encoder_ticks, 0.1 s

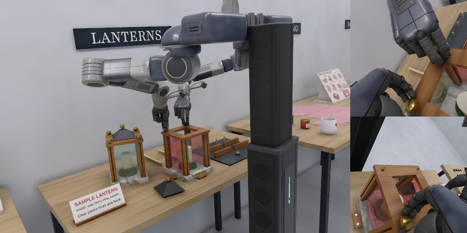R joints 49 82 -102 88 120 -74 -90, 401 -151 226, 0 1 -100, -52 85 0, 27, tips 15 26 124, 23 67 126, 6 68 125, -10 40 66, -22 39 60. L joints 25 88 -111 109 46 -48 63, 419 -19 226, -1 0 -100, -75 66 1, 27, tips 15 -26 124, 24 -68 126, 6 -68 125, -10 -41 66, -21 -39 59. Torso joints 694. Base. Camera -525 884 591, 68 -70 -23, -73 -68 -8
2607,2981,882,3053,3417,1208,1020,27,15,26,124,23,67,126,6,68,125,-10,40,66,-22,39,60,2328,3049,781,3290,2574,1499,2770,27,15,-26,124,24,-68,126,6,-68,125,-10,-41,66,-21,-39,59,694,0,0,2048

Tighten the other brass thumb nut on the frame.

2500,2992,883,2967,3425,1062,813,27,15,26,123,24,67,125,6,68,125,-10,40,65,-21,39,60,2253,2987,825,3299,2483,1244,3046,26,15,-27,124,24,-69,126,7,-68,125,-10,-40,65,-21,-39,59,693,0,0,2048
